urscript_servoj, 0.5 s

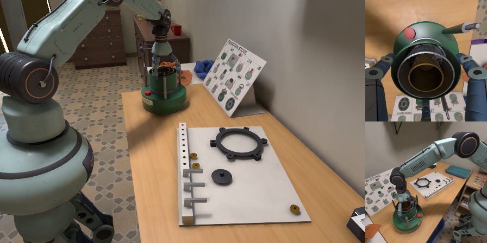R joints -46 51 66 -4 60 -6, 441 460 182, 0 0 -100, 59 81 0, 132, tips 0 -74 147, 64 36 147, -64 37 147. Torso joints 315. Base. Camera 228 -729 644, 21 82 -53, 97 -26 -1
servoj([-0.8003, 0.8874, 1.1474, -0.0641, 1.0509, -0.1124])
rq_move(19)
set_thumb([0.000, -0.074, 0.147])
set_index([0.064, 0.036, 0.147])
set_middle([-0.064, 0.037, 0.147])
set_torso([0.315])
set_base([0.000, 0.000, 0.0000])

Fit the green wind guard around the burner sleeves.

servoj([-0.7994, 0.8878, 1.1508, -0.0623, 1.0463, -0.1138])
rq_move(0)
set_thumb([0.000, -0.082, 0.147])
set_index([0.070, 0.040, 0.147])
set_middle([-0.070, 0.040, 0.147])
set_base([0.000, 0.000, 0.0001])
